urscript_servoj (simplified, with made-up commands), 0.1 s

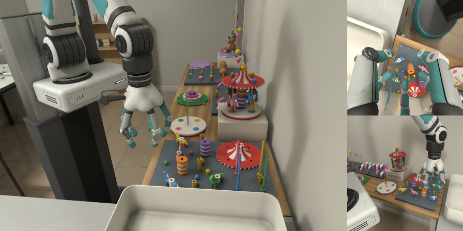R joints 8 14 123 0 43 -92, 485 -60 183, 0 -1 -100, 10 100 -1, 74, tips 0 -52 147, 41 -13 147, 24 34 147, -24 34 147, -41 -13 147. Torso joints 722. Base. Camera 908 -453 533, -56 68 -46, 79 61 -7
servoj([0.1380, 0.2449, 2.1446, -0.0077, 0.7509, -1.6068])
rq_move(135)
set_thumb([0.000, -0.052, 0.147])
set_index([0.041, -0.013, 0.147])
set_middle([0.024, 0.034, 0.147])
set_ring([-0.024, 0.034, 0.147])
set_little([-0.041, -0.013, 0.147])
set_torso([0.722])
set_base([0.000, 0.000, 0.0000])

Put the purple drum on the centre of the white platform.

servoj([0.0725, 0.2761, 2.1392, 0.0011, 0.7209, -1.5302])
rq_move(168)
set_thumb([0.000, -0.041, 0.147])
set_index([0.029, -0.009, 0.147])
set_middle([0.017, 0.024, 0.147])
set_ring([-0.017, 0.024, 0.147])
set_little([-0.029, -0.009, 0.147])
